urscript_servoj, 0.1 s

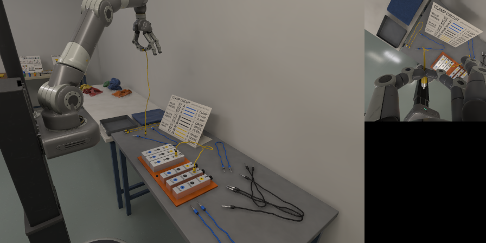R joints -28 33 12 50 -44 112 61, 602 367 1493, 9 6 -99, 49 -87 -1, 0, tips 0 -13 158, 30 94 176, 0 8 161, -30 94 176. Torso joints 984. Base. Camera -30 -865 1619, 56 72 -41, 80 -60 3
servoj([-0.4866, 0.5738, 0.2177, 0.8662, -0.7683, 1.9631, 1.0724])
rq_move(255)
set_thumb([0.000, -0.013, 0.158])
set_index([0.030, 0.094, 0.176])
set_middle([0.000, 0.008, 0.161])
set_ring([-0.030, 0.094, 0.176])
set_torso([0.984])
set_base([0.000, 0.000, 0.0000])

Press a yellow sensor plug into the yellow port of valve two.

servoj([-0.4885, 0.5739, 0.2139, 0.8506, -0.7746, 1.9767, 1.0669])
set_thumb([0.000, 0.003, 0.147])
set_middle([0.000, -0.018, 0.142])
set_base([0.000, 0.000, 0.0003])
